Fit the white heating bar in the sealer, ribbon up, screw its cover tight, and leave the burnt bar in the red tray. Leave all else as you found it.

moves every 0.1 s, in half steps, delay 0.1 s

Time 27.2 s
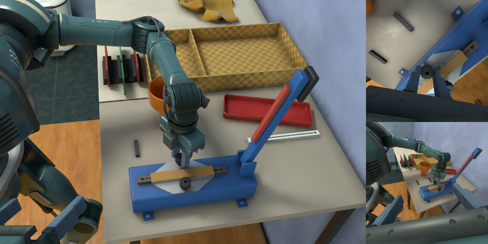C548 R455623320532538587591462483110e399665258 L506691390501600500572500431027e481646460

L502500502500390500500
L502500502500398500500
L502500502500438500500
hold
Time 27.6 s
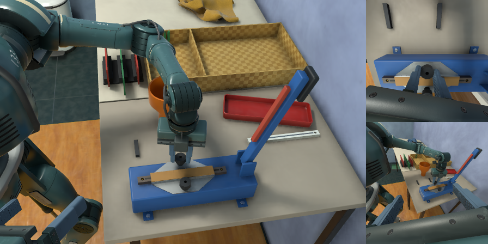C548 R455623320532538587591462483110e399665258 L506691390500600500600500500027e481649460

L502500502500496500500
hold
hold
L502486502502512498500
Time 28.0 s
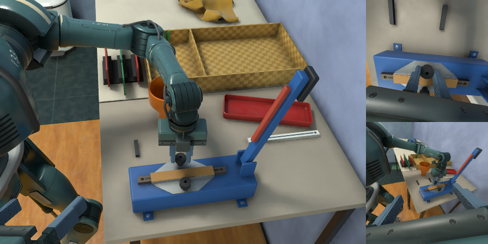C548 R455623320532538587591462483110e399665258 L506691390500600500600500505027e481649460

L502470502502524498500
L508466510500540500500
L515474519500556500500
L525488525500562500500
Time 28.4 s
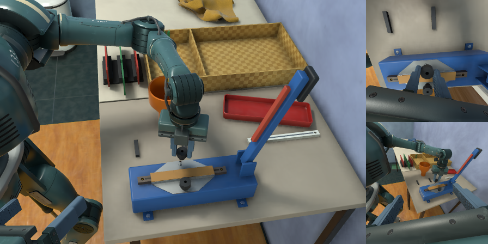C548 R455623320532538587591462483110e399665258 L507685391501600500598499482027e482646460

L531502529500562500500
L533512529500562500500
L531516529500562500500
L531518529500564500500
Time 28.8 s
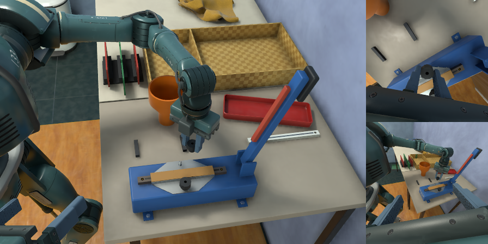C548 R456623320532538587591462483110e399665258 L514686398500600500579500439027e481644464

L531520531500564500500
L529520529500562498500
L529520529500562498500
L531520529500564500500
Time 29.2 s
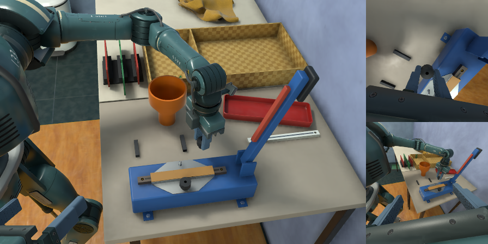C548 R456623320532538587591462483110e399665258 L520691404501600500541500409027e480644467

L531520529500564500500
L529520527500562500500
L529522527500562500500
L527526527500564498500
